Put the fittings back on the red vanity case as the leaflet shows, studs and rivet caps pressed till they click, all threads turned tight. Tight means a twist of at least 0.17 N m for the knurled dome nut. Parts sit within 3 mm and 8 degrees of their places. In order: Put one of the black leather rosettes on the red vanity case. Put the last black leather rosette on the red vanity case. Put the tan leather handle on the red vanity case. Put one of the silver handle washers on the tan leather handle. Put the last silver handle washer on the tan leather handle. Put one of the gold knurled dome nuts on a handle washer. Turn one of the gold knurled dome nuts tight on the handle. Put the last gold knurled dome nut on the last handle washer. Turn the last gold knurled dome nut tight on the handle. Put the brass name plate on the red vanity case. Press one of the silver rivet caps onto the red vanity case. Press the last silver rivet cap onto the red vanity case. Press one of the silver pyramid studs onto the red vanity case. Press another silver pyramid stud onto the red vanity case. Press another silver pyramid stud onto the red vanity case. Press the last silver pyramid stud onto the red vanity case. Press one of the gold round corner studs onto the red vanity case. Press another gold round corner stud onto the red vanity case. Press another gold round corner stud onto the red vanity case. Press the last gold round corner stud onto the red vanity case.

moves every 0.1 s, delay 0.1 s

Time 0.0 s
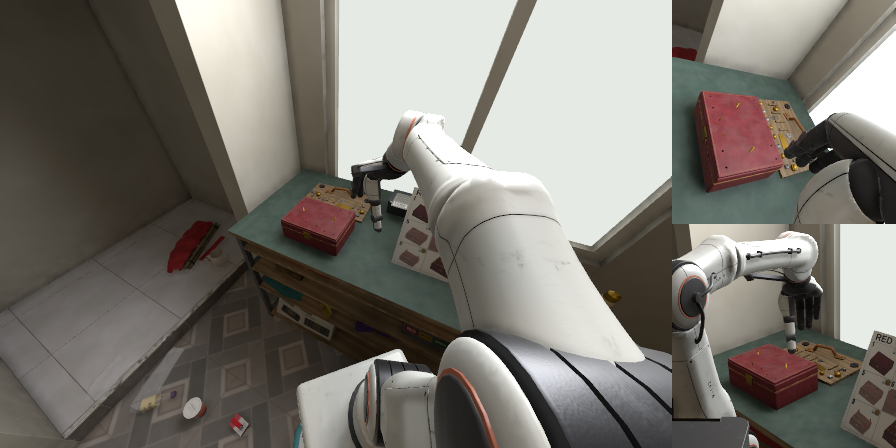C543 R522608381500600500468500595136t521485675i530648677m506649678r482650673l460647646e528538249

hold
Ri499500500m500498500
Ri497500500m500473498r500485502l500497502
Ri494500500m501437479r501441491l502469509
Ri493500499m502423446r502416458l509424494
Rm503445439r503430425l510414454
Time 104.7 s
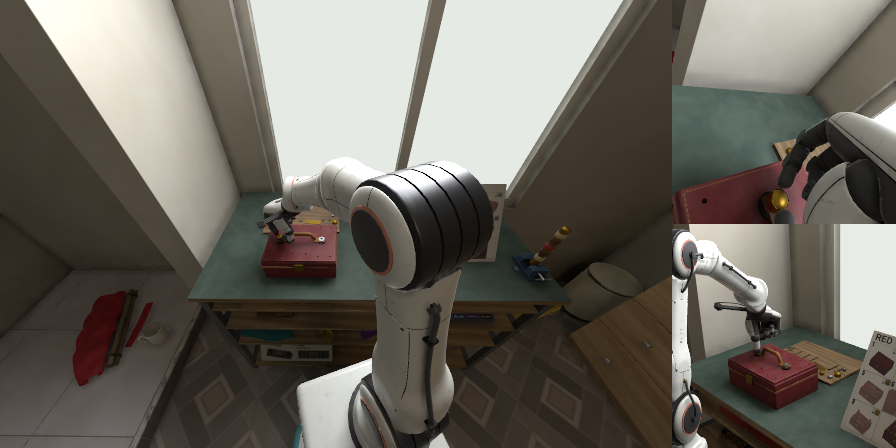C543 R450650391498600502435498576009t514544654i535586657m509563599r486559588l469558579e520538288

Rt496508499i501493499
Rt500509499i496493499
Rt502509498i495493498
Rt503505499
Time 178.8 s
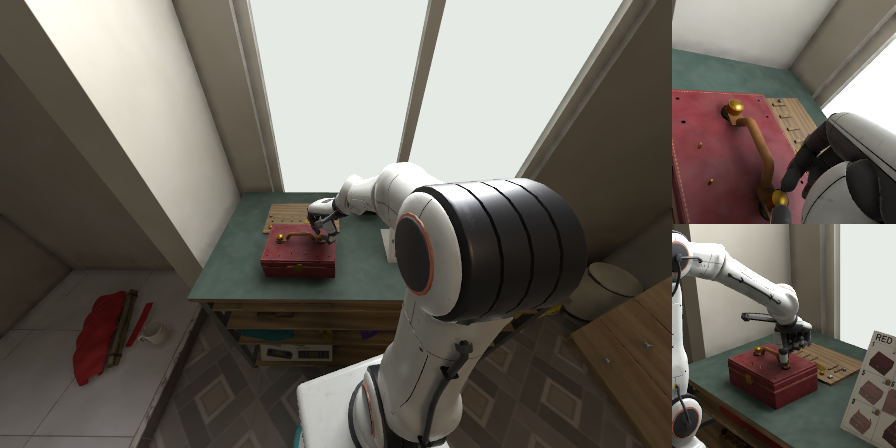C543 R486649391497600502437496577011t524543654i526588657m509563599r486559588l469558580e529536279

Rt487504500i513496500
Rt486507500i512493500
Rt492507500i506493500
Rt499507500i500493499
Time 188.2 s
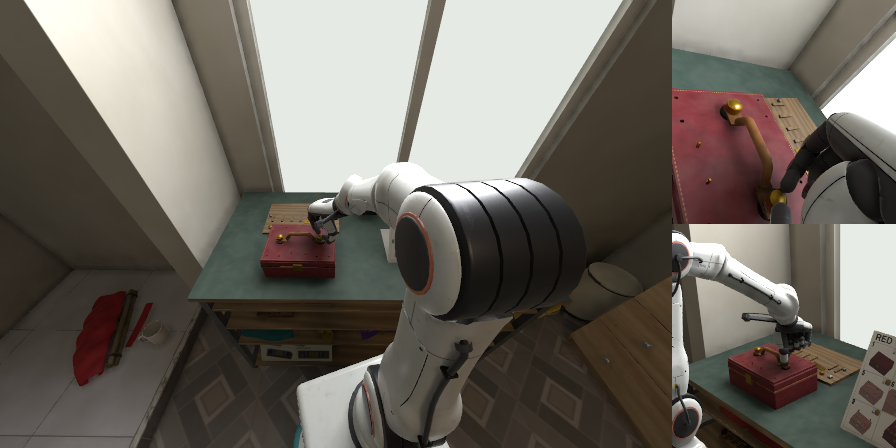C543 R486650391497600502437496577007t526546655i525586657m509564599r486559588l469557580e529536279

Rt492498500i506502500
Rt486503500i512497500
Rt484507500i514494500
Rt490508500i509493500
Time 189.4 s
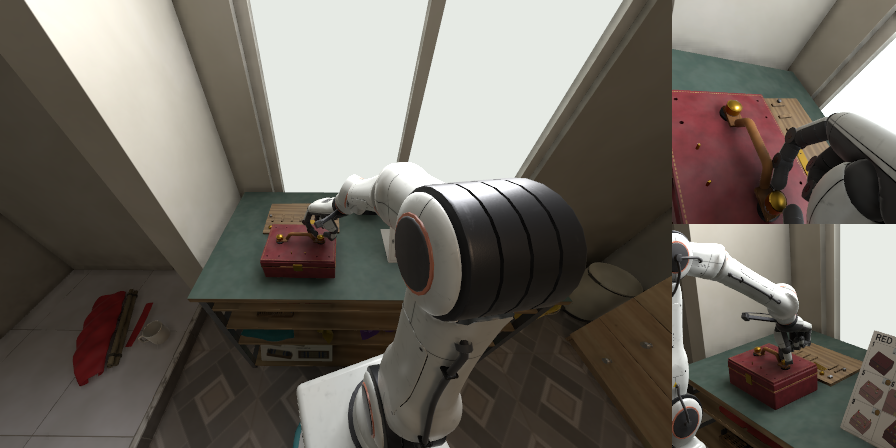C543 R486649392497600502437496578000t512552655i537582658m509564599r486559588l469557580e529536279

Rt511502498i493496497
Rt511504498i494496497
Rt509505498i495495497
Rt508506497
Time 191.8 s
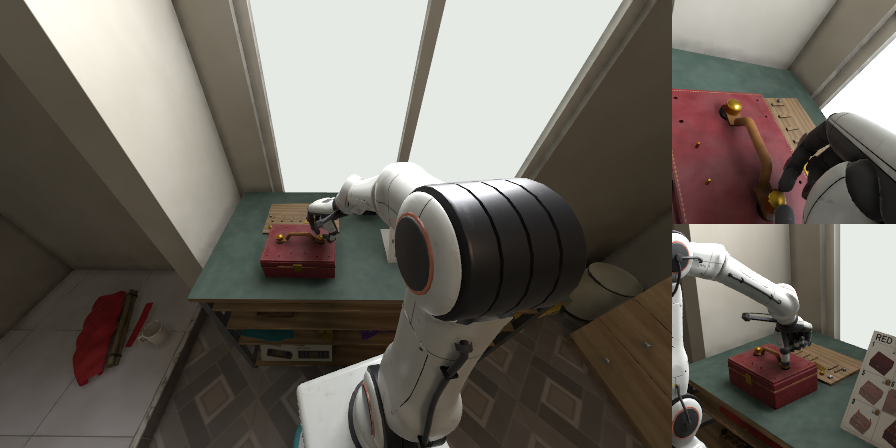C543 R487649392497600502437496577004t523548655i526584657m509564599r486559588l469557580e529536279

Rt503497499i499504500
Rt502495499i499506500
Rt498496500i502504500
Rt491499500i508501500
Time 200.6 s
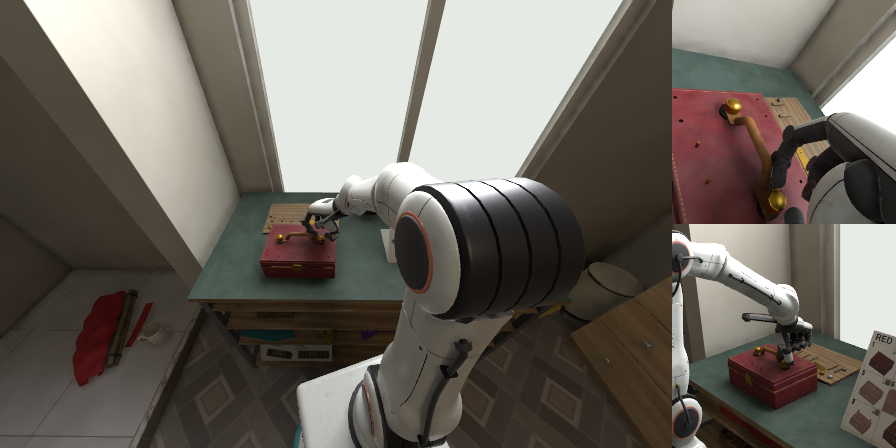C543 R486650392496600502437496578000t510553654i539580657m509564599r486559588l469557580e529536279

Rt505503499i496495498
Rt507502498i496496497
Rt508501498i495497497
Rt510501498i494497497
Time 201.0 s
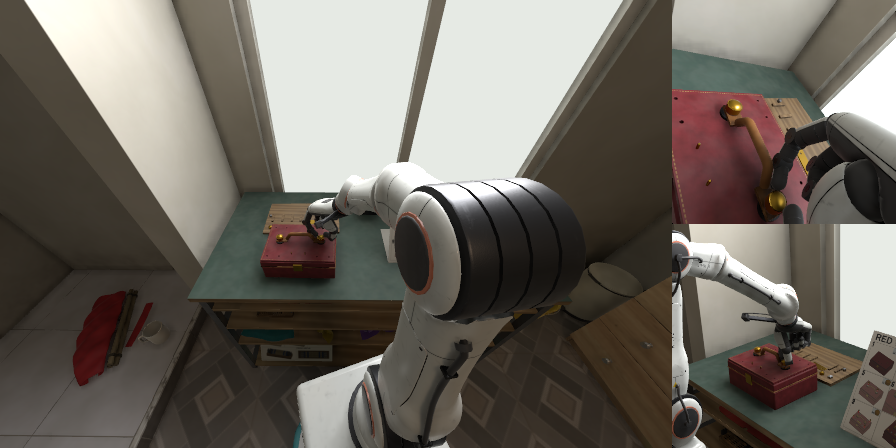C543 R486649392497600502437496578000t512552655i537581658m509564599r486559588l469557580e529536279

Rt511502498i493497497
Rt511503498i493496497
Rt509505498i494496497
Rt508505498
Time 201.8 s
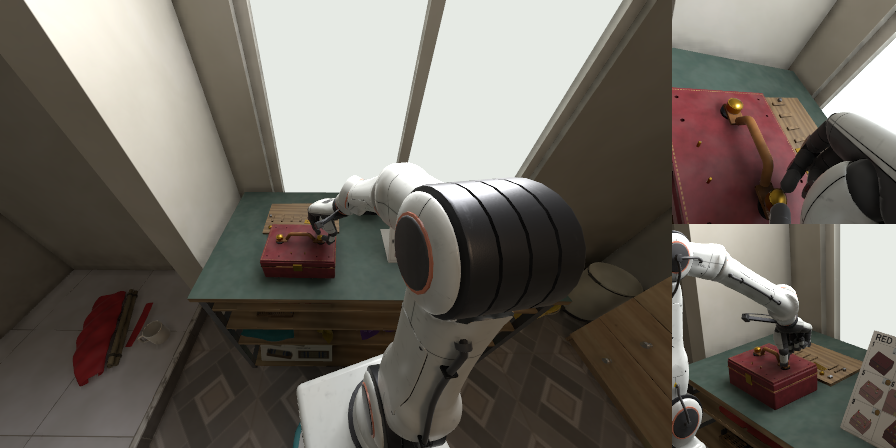C543 R486650391497600502437496577008t526546655i525586657m509564599r486559588l469557580e529536279

Rt491499500i508501500
Rt485504500i513497500
Rt485507500i514494500
Rt491507500i508493500
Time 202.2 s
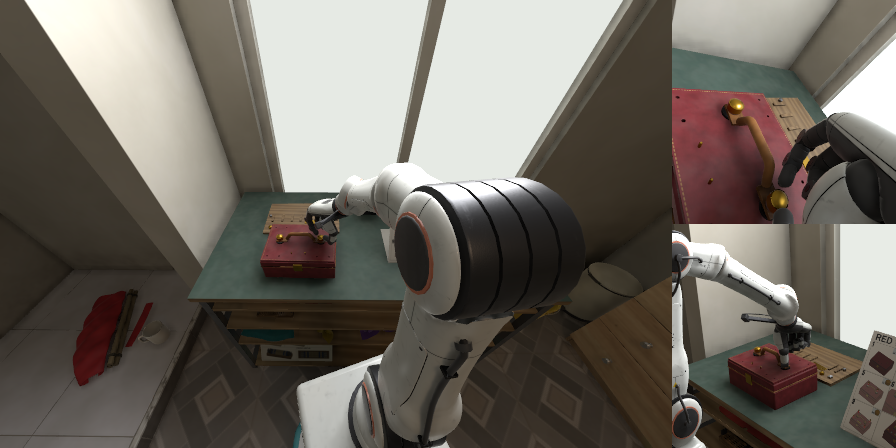C543 R486650391497600502437496577008t514545655i536587658m509564599r486559588l469557580e529536279

Rt499507500i501493499
Rt504507499i496492498
Rt506507498i495493498
Rt505503499i496495499
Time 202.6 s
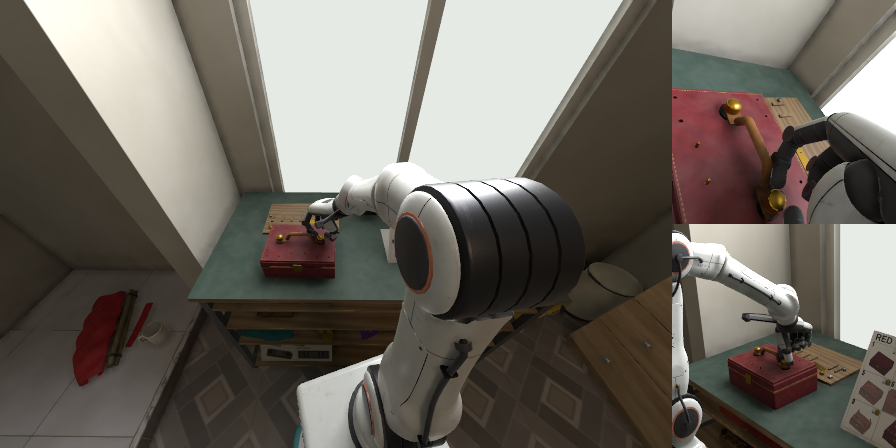C543 R486650392496600502437496578000t511554654i539580657m509564599r486559588l469557580e529536279

Rt506502499i496496498
Rt507501499i495497498
Rt508501498i494498497
Rt510502498i494498497
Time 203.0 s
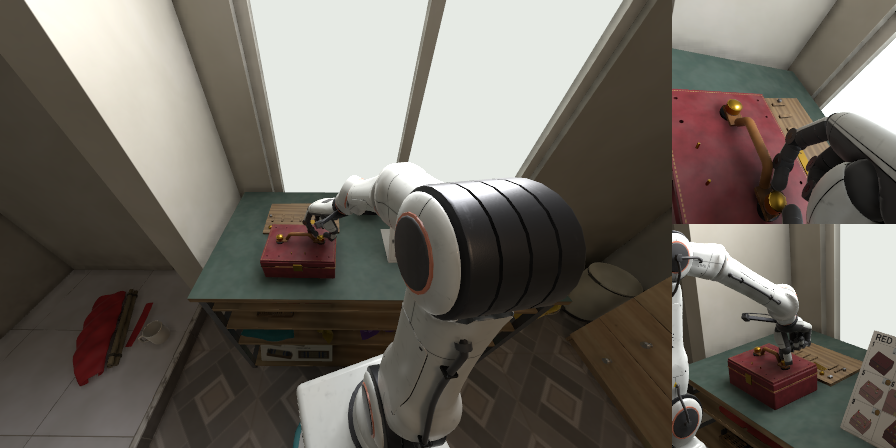C543 R486650392497600502437496578000t512552655i535581658m509564599r486559588l469557580e529536279

Rt511502498i494497497
Rt511504498i494496498
Rt510505498
hold
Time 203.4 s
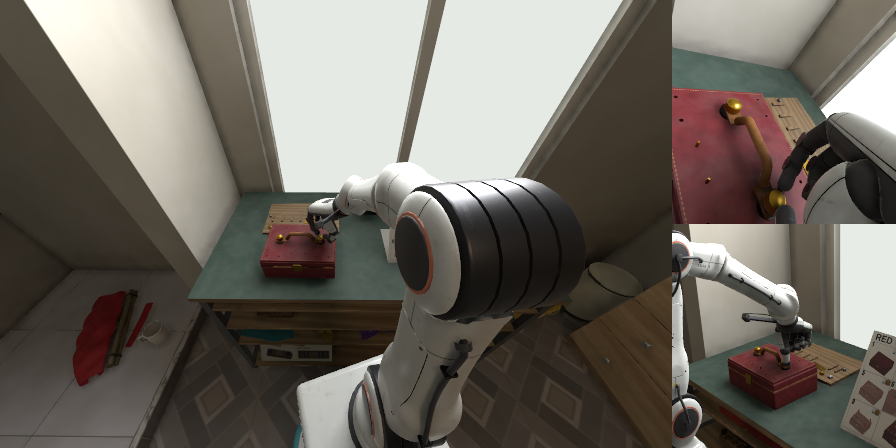C543 R487650392497600502437496577004t521548655i527584658m509564599r486559588l469557580e529536279

Rt504498499i499503500
Rt503495499i499505500
Rt501495500i500505500
Rt494497500i505503500
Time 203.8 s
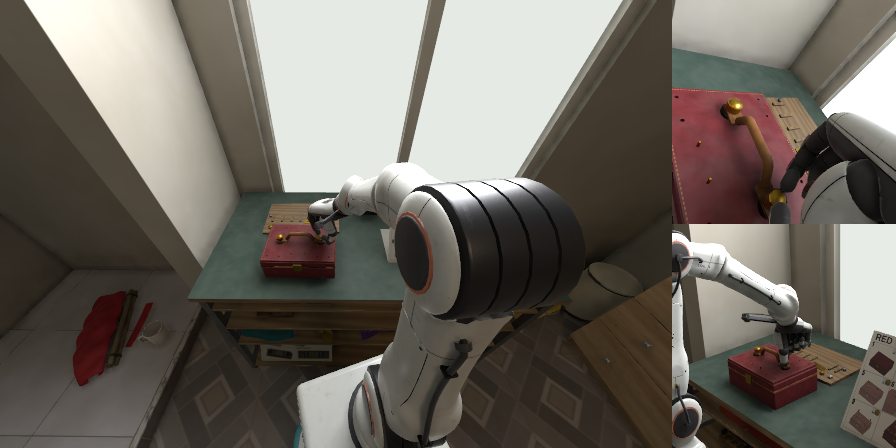C543 R486650391497600502437496577009t526545654i525587657m509564599r486559588l469557580e529536279

Rt487502500i511498500
Rt484506500i514494500
Rt488507500i510493500
Rt496507500i504494499
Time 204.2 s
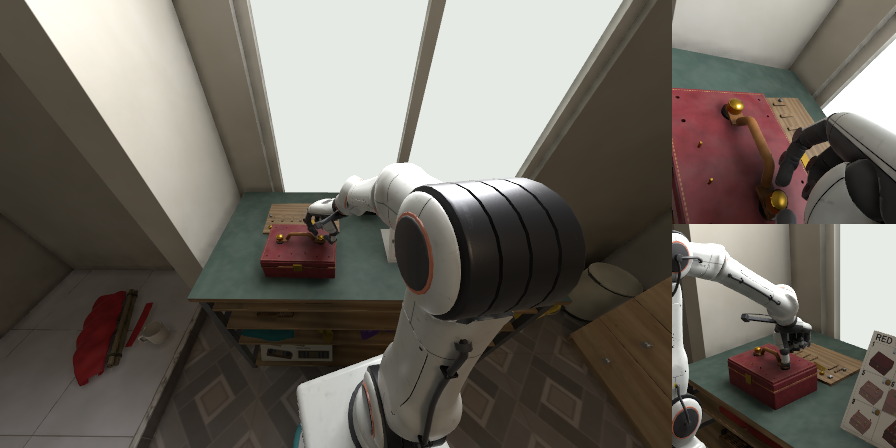C543 R486650391497600502437496577006t511547655i539585658m509564599r486559588l469557580e529536279

Rt503507499i498493498
Rt506508498i496493498
Rt506505499i496495499
Rt505503499i496495498
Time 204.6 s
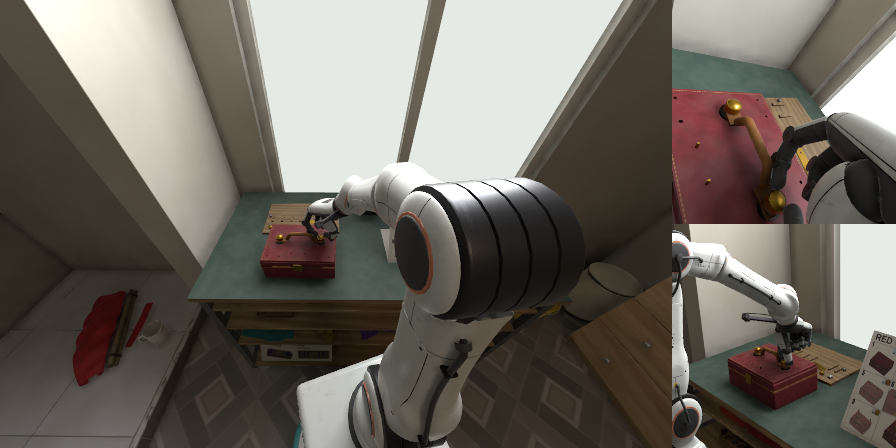C543 R486650392496600502437496578000t511554654i539580657m509564599r486559588l469557580e529536279

Rt506502499i495496498
Rt508501498i494497497
Rt510501498i493497497
Rt511502498i493497497
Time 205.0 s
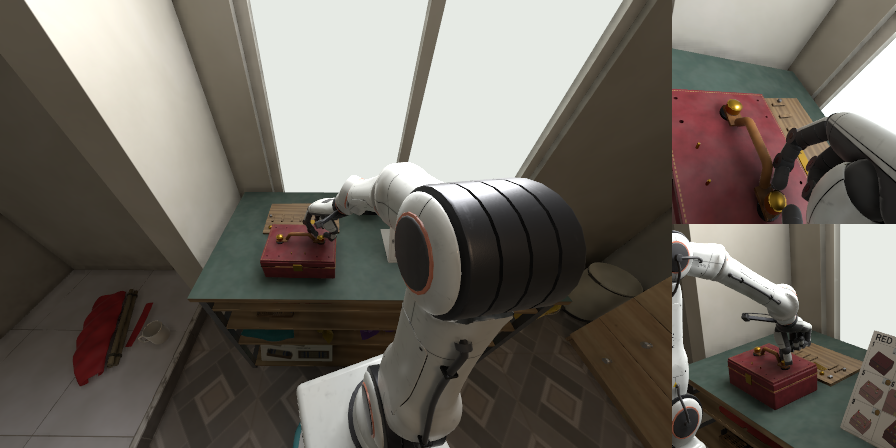C543 R486649392497600502437496577001t513551655i535583658m509564599r486559588l469557580e529536279

Rt511504498i494496497
R499501498t509505497i495495497
Rt508505498i497495498
Rt505499499i498501500
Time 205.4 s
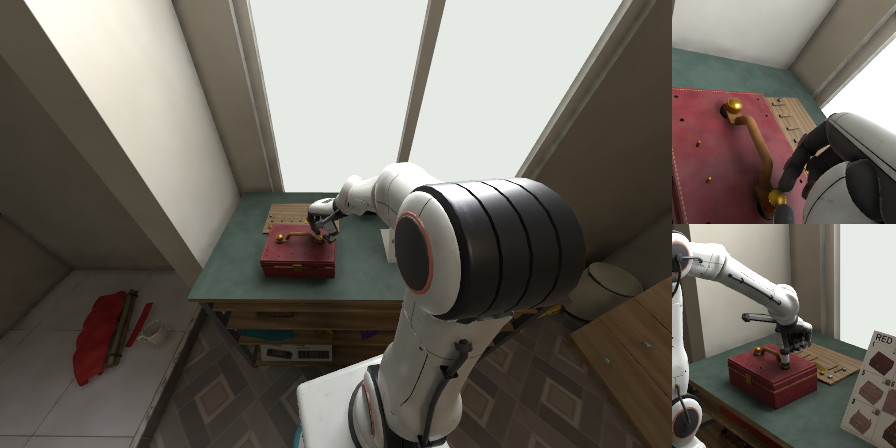C543 R487650392497600502437496577005t522547655i526584657m509563599r486559588l469557580e529536279

Rt504497499i499505500
Rt502496499i499506500
Rt496497500i503504500
Rt489500500i509500500
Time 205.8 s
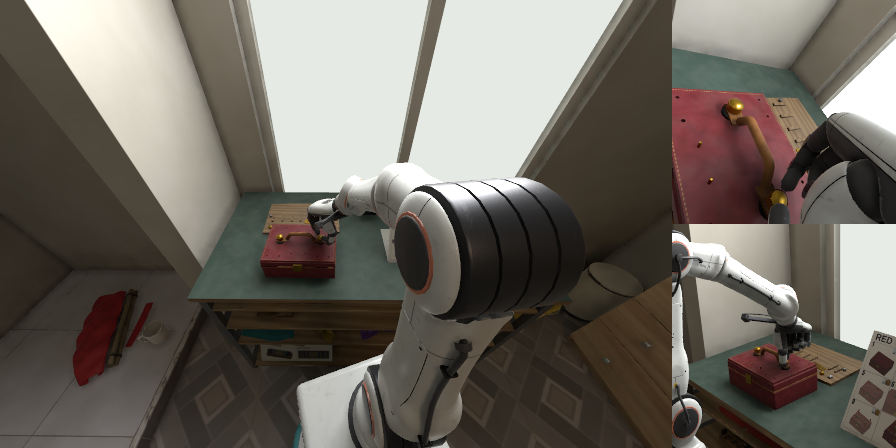C543 R486650391497600502437496577011t526544654i525589657m509563599r486559588l469557580e529536279

Rt485504500i514495500
Rt486507500i513493500
Rt493507500i506493499
Rt500507500i500493499
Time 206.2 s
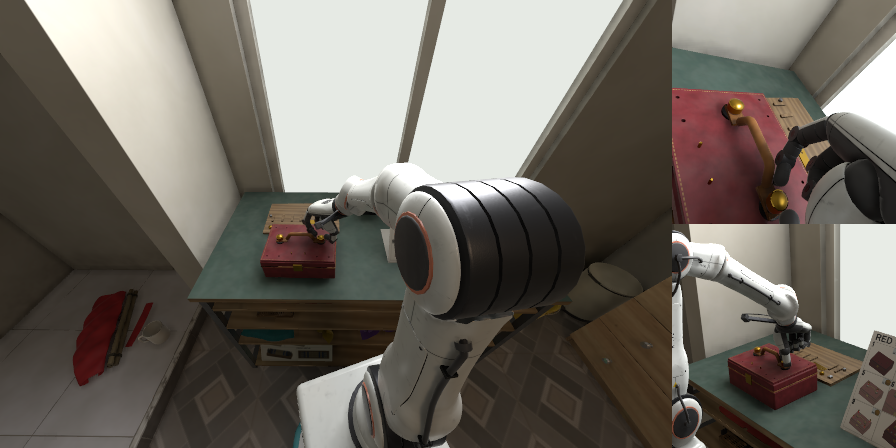C543 R486650392497600502437496578004t509548654i540584658m509563599r486559588l469557580e529536279

Rt505508499i496493498
Rt507506499i496495499
Rt505503499
Rt506502499i496496498
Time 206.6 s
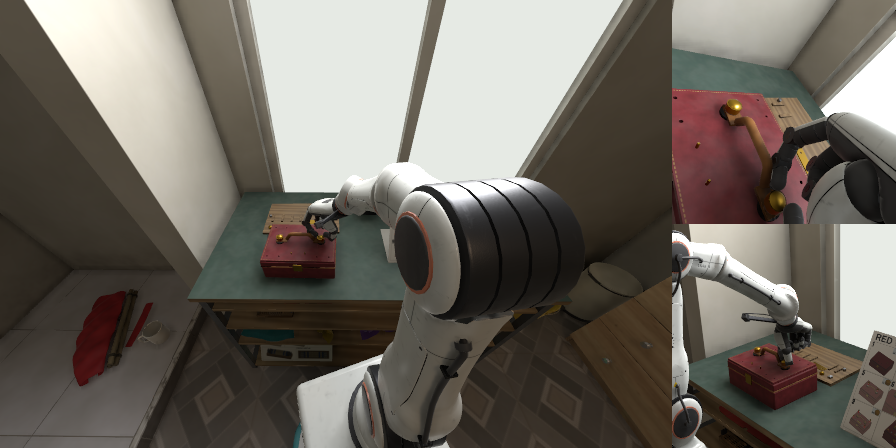C543 R486650392497600502437496578000t511554655i538580657m509563599r486559588l469557580e529536279

Rt507501499i495497498
Rt509501498i494498497
Rt510501498i493498497
Rt511502498i493497498
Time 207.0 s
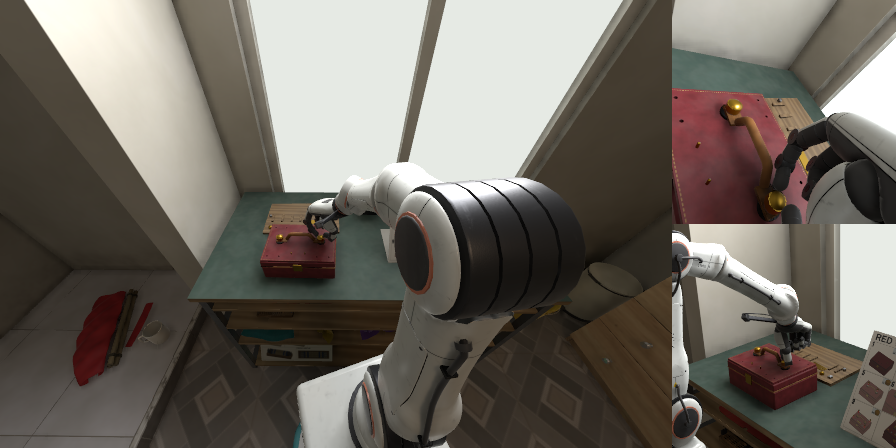C543 R486650392497600502437496577001t514550655i533582658m509563599r486559588l469557580e529536279

Rt511504498i494496498
Rt510505498
Rt507505498
Rt505503498i500498499
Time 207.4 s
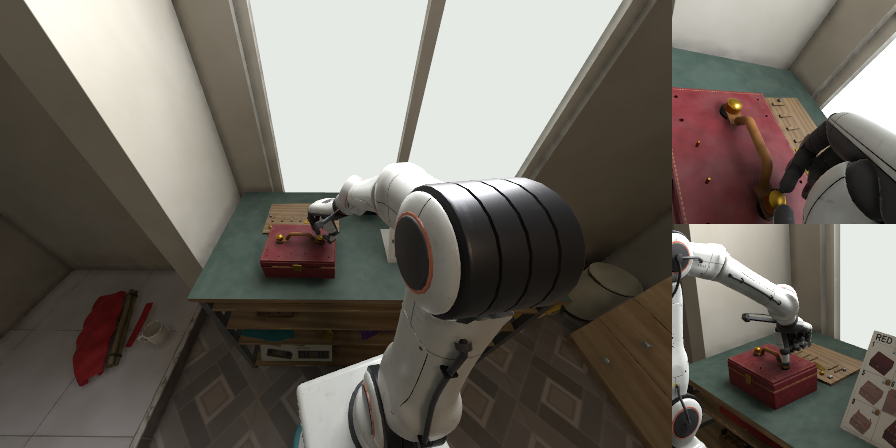C543 R486650392497600502437496577005t522547655i526584657m509563599r486559588l469557580e529536279

Rt503498499i499503500
Rt503496499i499506500
hold
Rt500497500
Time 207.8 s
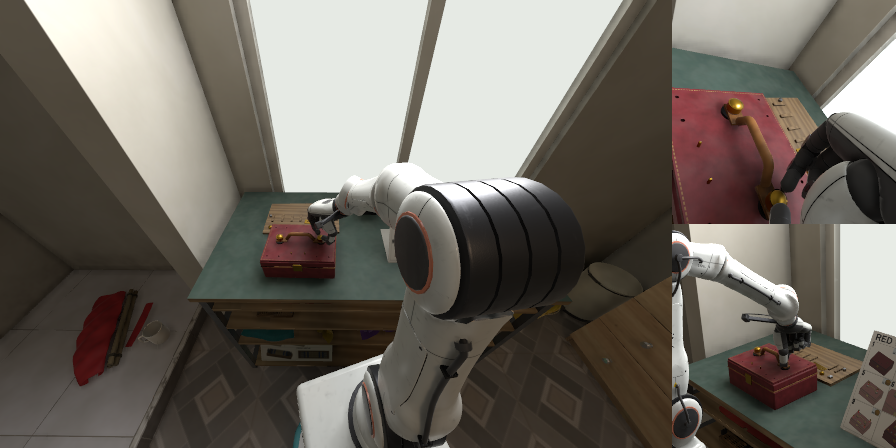C543 R486650391497600502437496577010t526544654i525588657m509564599r486559588l469557580e529536279

Rt499499500i501501500
hold
Rt500501500i499500500
Rt499500500i499500499m500499504r500499502l500499502
Ri499501499m500498506r500500503l501498504
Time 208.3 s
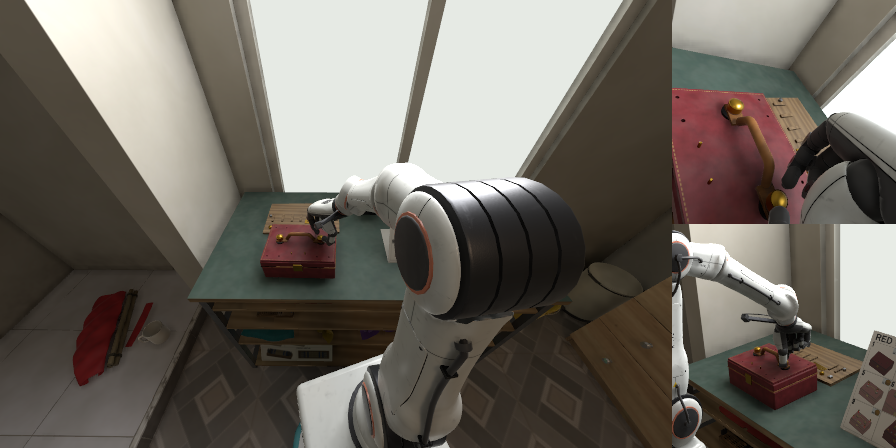C543 R486650391497600502437496577012t525543654i525590657m509563600r486558589l469557580e529536279

Rt499500500i500500499r500500503l501498504
R500500500499500499500t500499500i500501500r500500503l501500502
R499499500498501497500r500499502l500500501
R498501500r500499502
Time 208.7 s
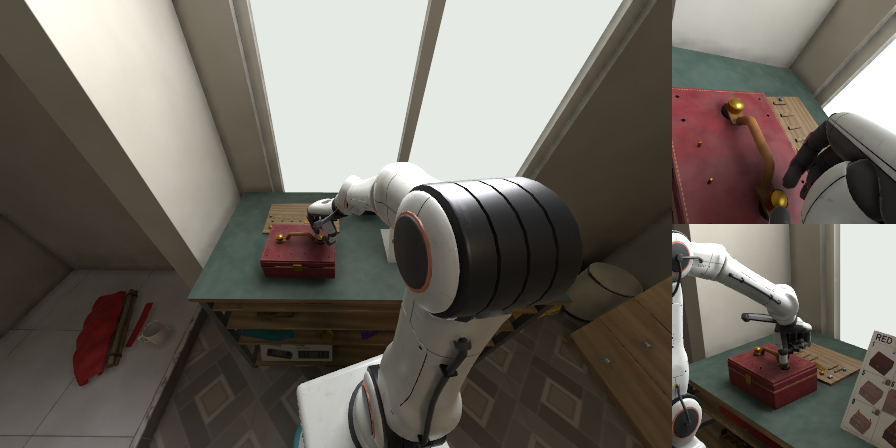C543 R486650391499600500437499578012t525542654i525591657m509561605r486558593l470556584e528537280

R499503500500500499500
R501505499
R501505499
R501503499
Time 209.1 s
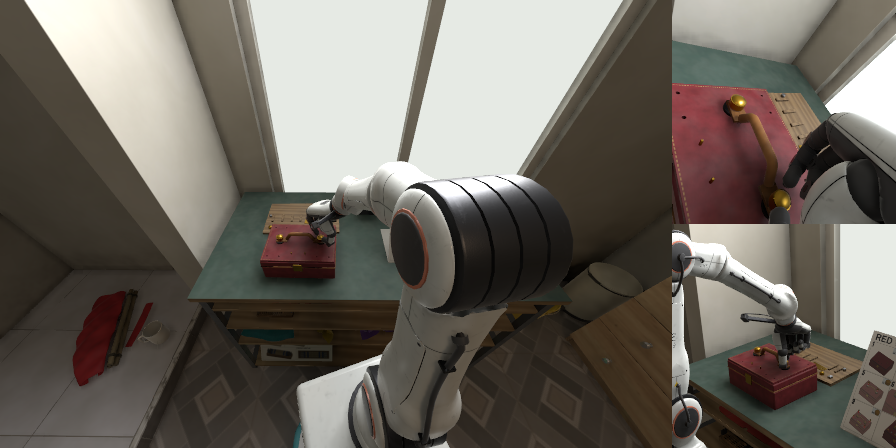C543 R486652391500600500437500578013t525542654i525591657m509561605r486557594l469555584e528537281

hold
hold
Rt500504500i500496500
R500500500t500505500i501495500
Rt499500500i501495500
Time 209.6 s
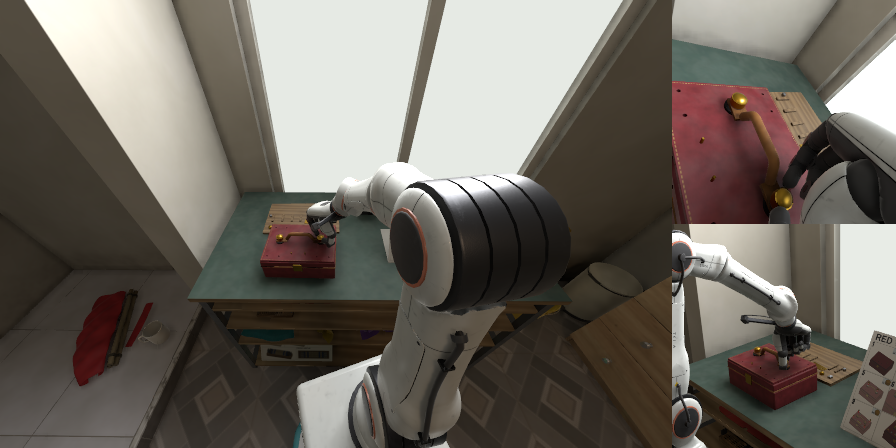C543 R486653391500600500437500578010t524544655i525589657m509561605r486557594l469555584e528537281

Rt500499500i501495500
Ri500495500
Ri500498500
Rt501510497i501492496m500500498r500500498l501500499
Rt502518492i503485491m500500495r500500496l501501496
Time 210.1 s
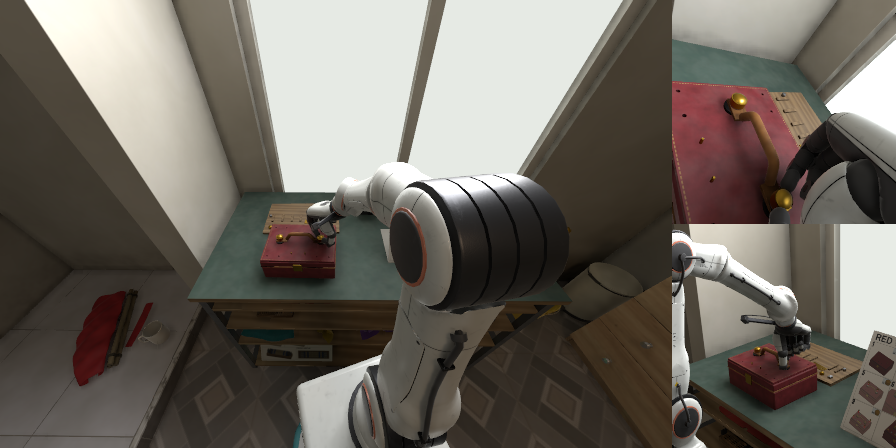C543 R486653391500600500437500578008t524543655i526584657m509561605r486557593l469555584e528537281

Rt503524489i504480487r500500496
Rt503522490i504481489m500500495r500500496l501501496
Rt503523490i504479489m500500496r500500496l501501497
Rm500500496r500500496l501501497
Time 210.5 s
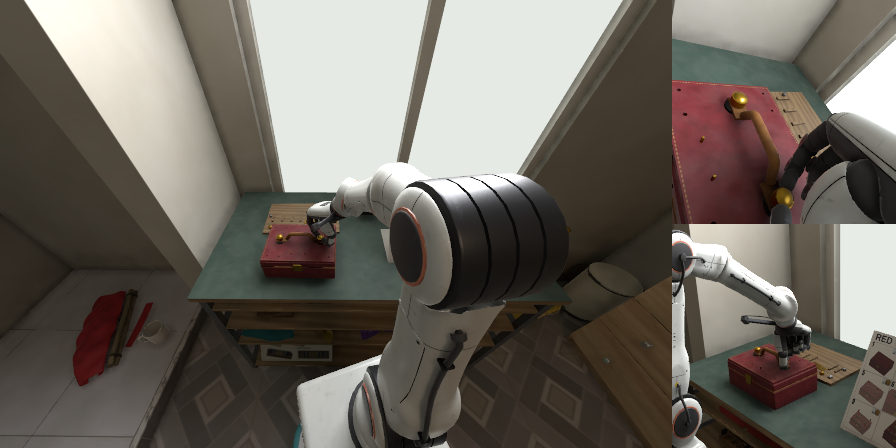C543 R486653391499600500437500578005t524545654i529583656m509562598r486557588l470557579e528537281

Rm500500496r500501496l500501497
R501498500m500500496r500501496l500501497
Rm500500496r500501496l500501497
R501499500500502500500m500501496r499501496l500501497
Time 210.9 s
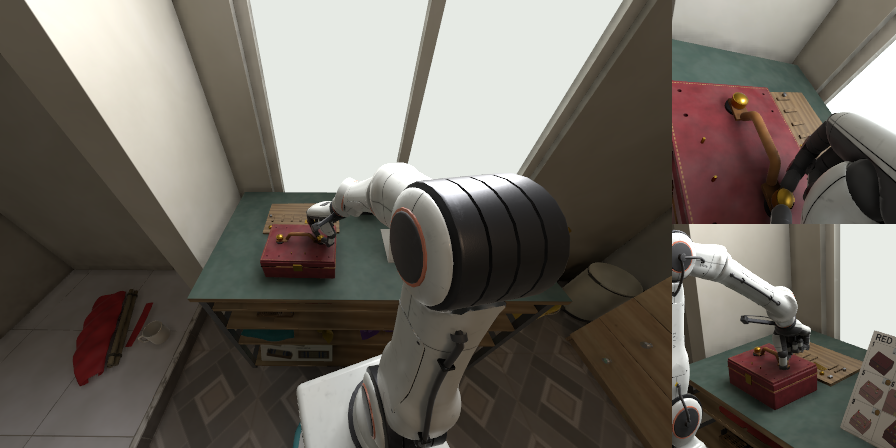C543 R486653391500600500437499578005t524545654i525583656m509562593r486558583l470558575e528537281

R501499500500508500500
R501499500500514500500m500502498r499502498l500501498
R501499500500516499500
R501498500500516499500
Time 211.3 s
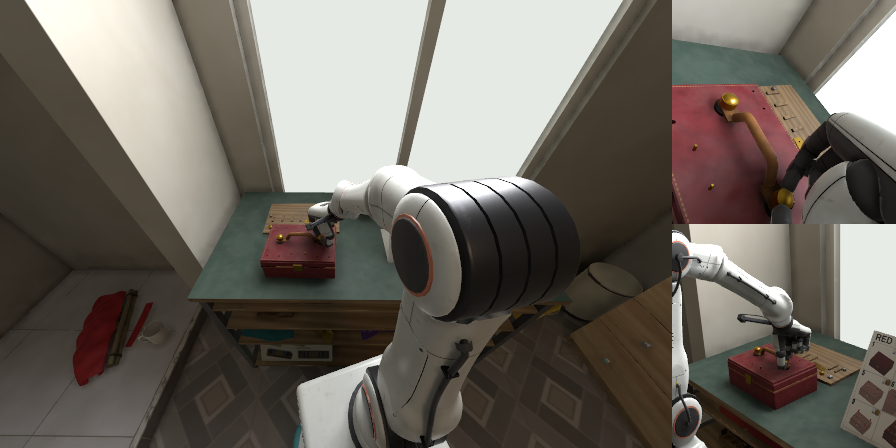C543 R486653391500600500452500588006t523545654i526583656m509564590r485560580l469560572e528536279

R501498500500514500500
R501498500500513500500
R501498500500513500500
R501499499500513500500
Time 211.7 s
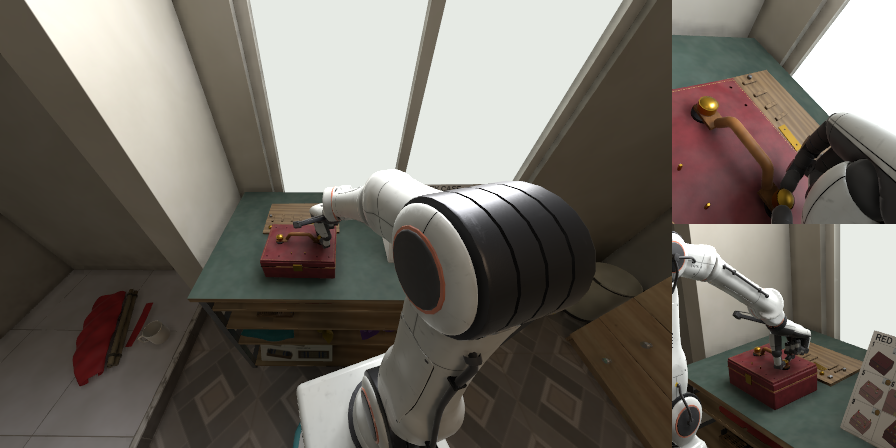C543 R486653391499600500471500596006t522545654i526583656m509564590r485560580l469560572e528536276

R501499499500514499500
R500499499500516499500
R501499500500517500500
R501498500500517500500
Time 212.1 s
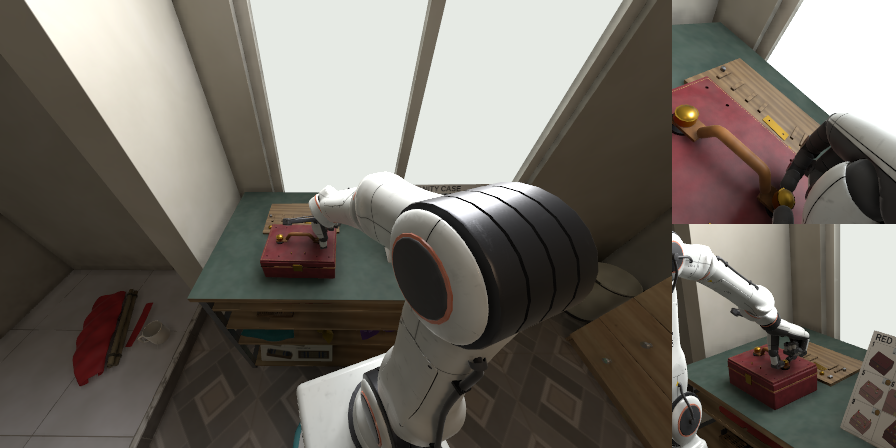C543 R486653391499600500493500600006t521545654i526583656m509564590r485560580l469560572e528536276

R501498500500517499500
R501499500499517499500t508523490m500500499r500501499
R501498500499517499500
R501498500500517499500
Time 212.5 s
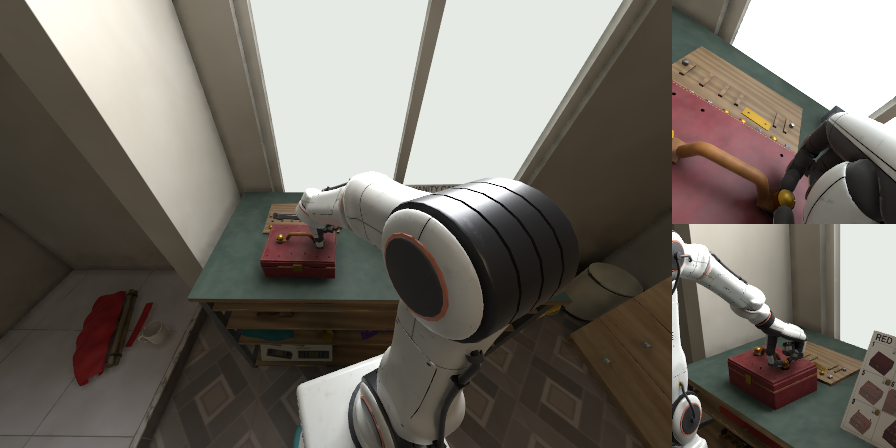C543 R486653391500600500518500598006t521545654i526583657m509564589r486561579l469560572e526536278

R501498500500517500500
R501498500500517500500
R501499500499516499500
R500499499499513499500
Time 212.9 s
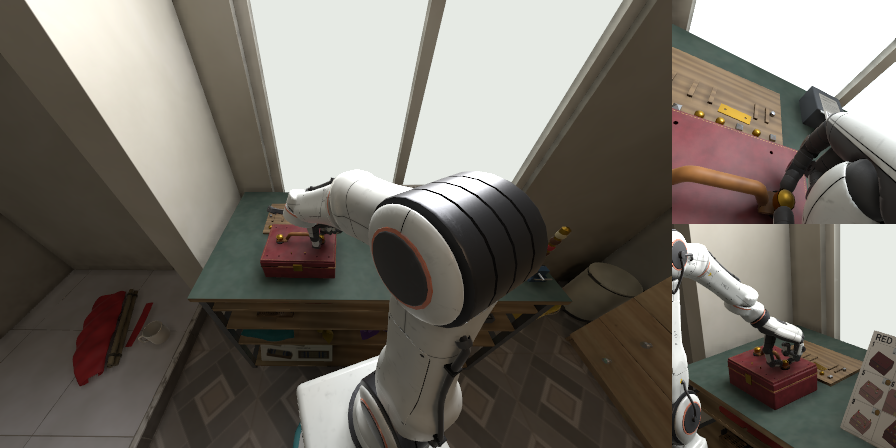C543 R487653391500600501541499591006t520545654i526583657m509564589r486561579l469560572e523537281

R501499499499509500500
R501499499500500500500
hold
hold
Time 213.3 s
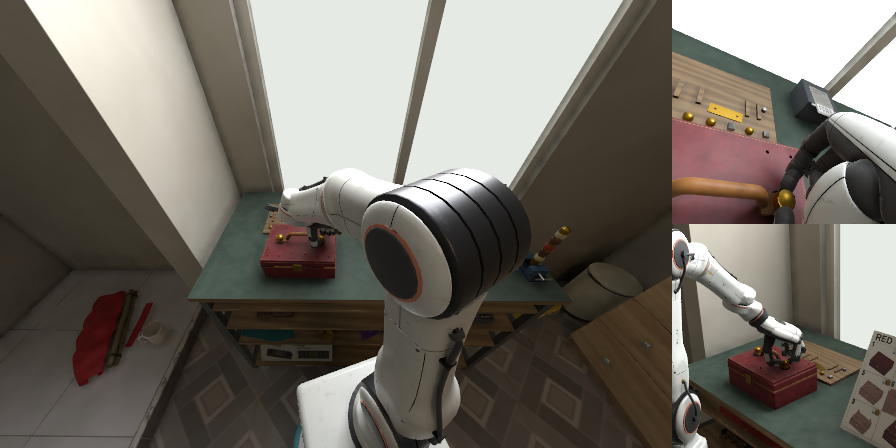C543 R486653391500600502543499590006t520545654i526583657m509564589r486561579l469560572e523537281

Rt510523489i504480488
hold
Rt510522490i504481489
Rt505511496i502490495
Rt499500500i500499500
Rt500499500i500501500
Rt500499500i499501500
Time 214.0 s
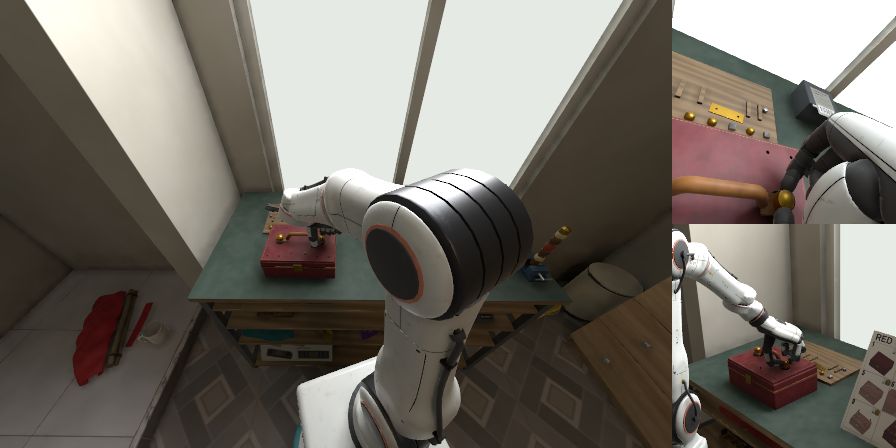C543 R486653391500600501544499590009t519543655i525584657m509564589r486561579l469560572e523537281

R501500499t501498499i500502499
Rt501497499i500502499
Rt503496500i499506499m500498507r500497504l500499502
Rt504498501i499506500m500497510r500497509l501497507
Rt503501501i499504500m500497511r500497509l501498505
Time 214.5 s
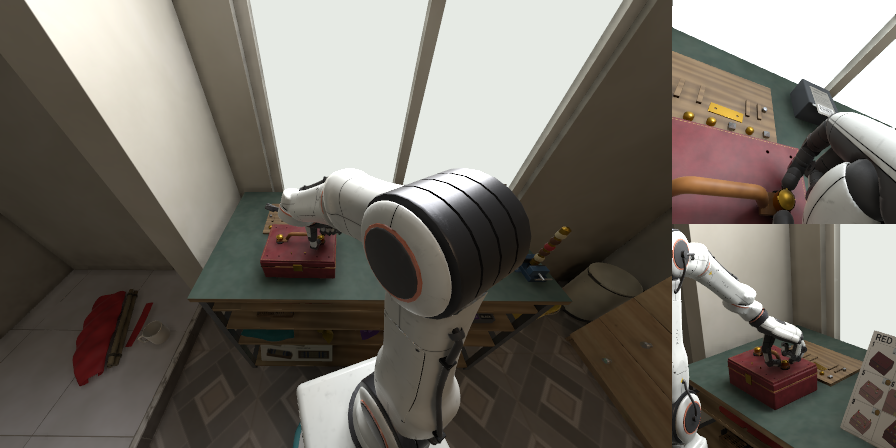C543 R487653391500600501544499590014t521540654i525590656m509562593r486559582l469559573e523537281

Rt502503500m500500509r500499504l501498507
R501494500t501502500m500501506r500500503l501499506
R501486500t501500500m500502504r500500503
R499478506500498500500
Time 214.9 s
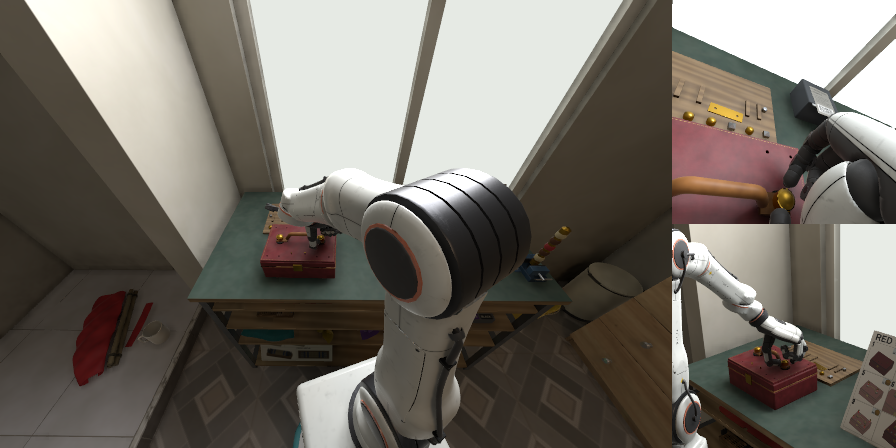C543 R487651391500600501544499590013t524542655i524592656m509561604r486557589l470556582e524537280

R496474516500496501500r500500503l500500502
R493484530500494501500r500500503
R490501540500492501500
R488513546501492501500
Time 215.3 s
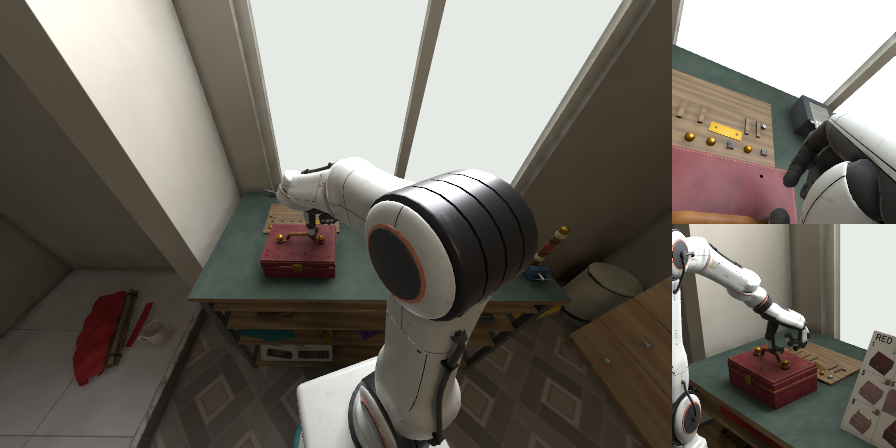C543 R484644400499600501538500593014t524541655i524592656m509562605r486557593l469556585e521538287

R489514547502492501500
R489514547502492501500
R489514547502492502500
R488516547502492502500
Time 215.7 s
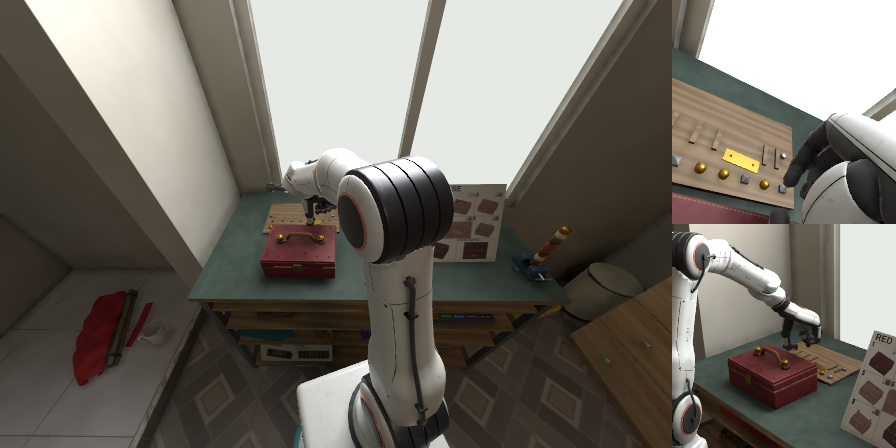C543 R478650420498600500526500597014t524541655i524592656m509562605r486557594l469556585e515545304

R489518546503493502500
R491524537503493502500
R494532525503493502500
R497535514503494502500
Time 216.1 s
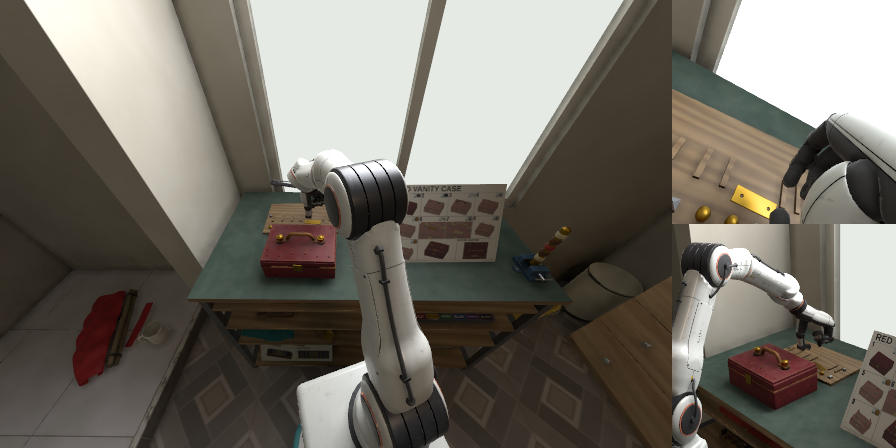C543 R473660438496600500515500599014t524541655i524592656m509562605r486557594l469556585e511554318

R500533505502495501500
R501524500
R501518499501499501500
R501510499
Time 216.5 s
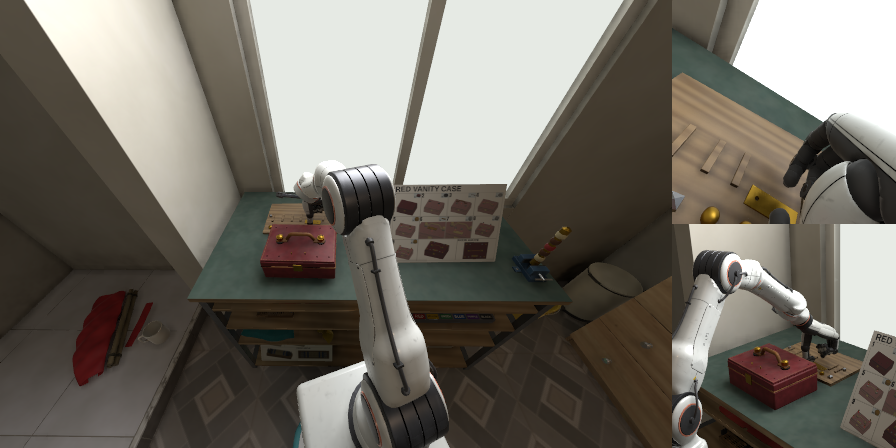C543 R472672441496600501508499600014t524541655i524592656m509562605r486557594l469556585e510558323

hold
hold
hold
hold
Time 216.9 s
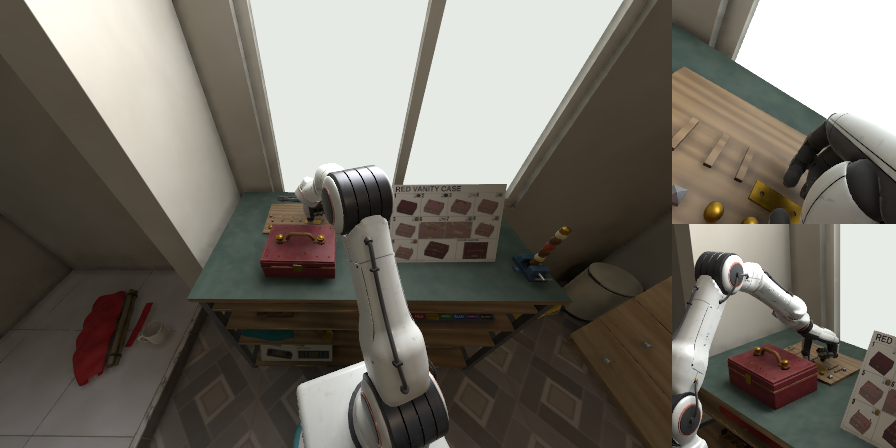C543 R472674441495600502508499600014t524541655i524592656m509562605r486557594l469556585e510558323

hold
R501500500
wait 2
R501498499
hold
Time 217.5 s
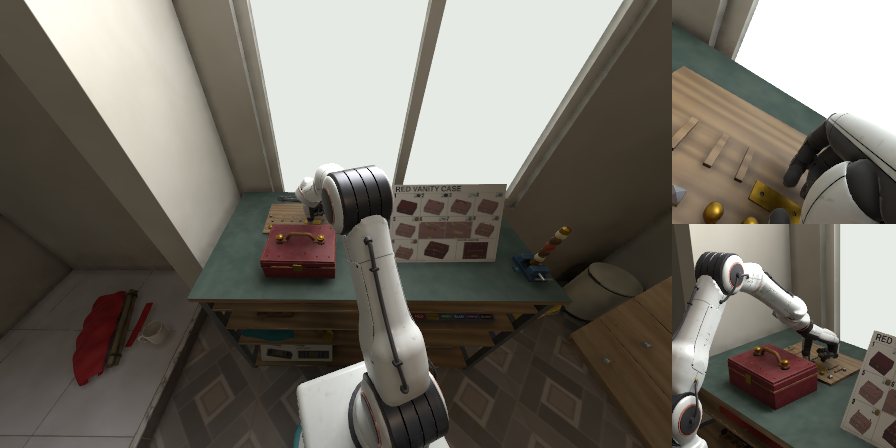C543 R472674441495600502508499600014t524541655i524592656m509562605r486557594l469556585e510558323

R501499499
R500501500501500500500
R500503500501501499500
R500506499
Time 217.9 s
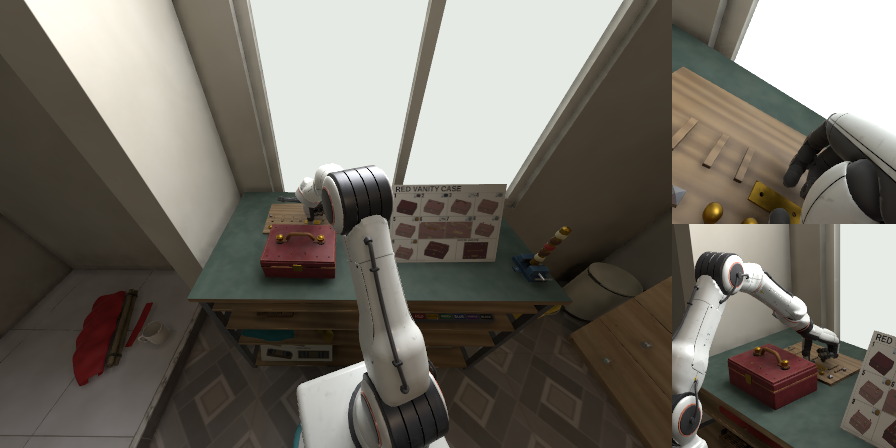C543 R472675441495600503509498600014t524541655i524592656m509562605r486557594l469556585e509558324

R500507499
hold
hold
hold
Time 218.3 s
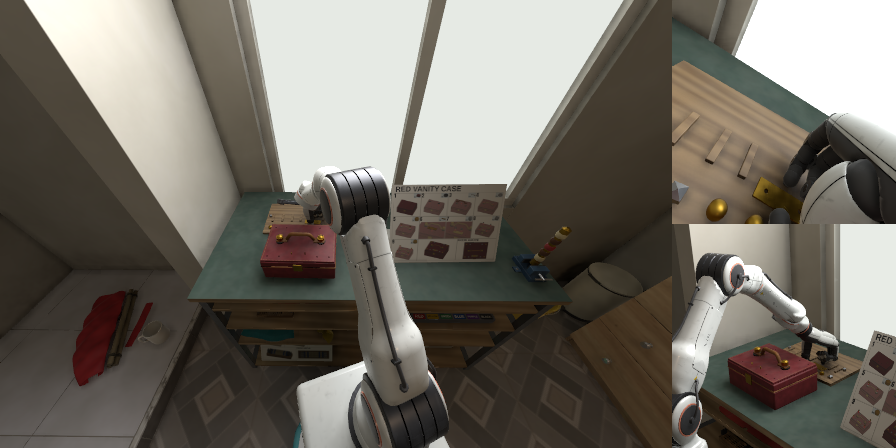C543 R472677441496600503509498600014t524541655i524592656m509562605r486557594l469556585e509559324

hold
R501500500
hold
R501500499
R500500499
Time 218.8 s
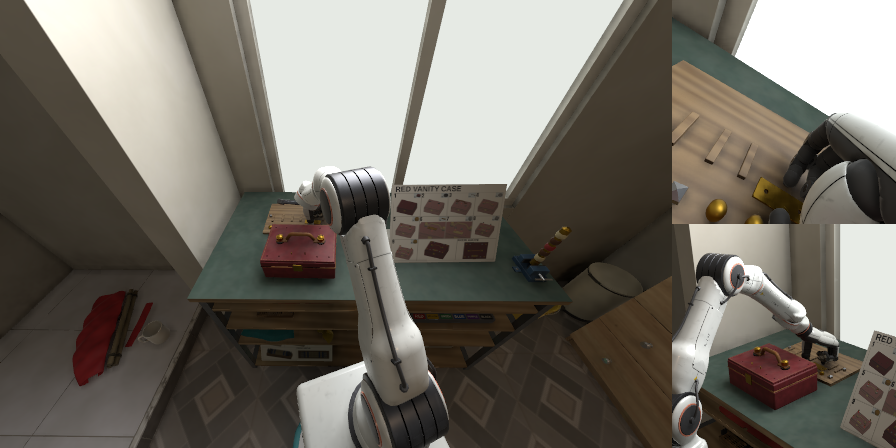C543 R472677441496600503509498600014t524541655i524592656m509562605r486557594l469556585e509559324

R500501499
hold
R501501499t500503500i500497500
Rt500505500i500495500
hold
Ri500495500
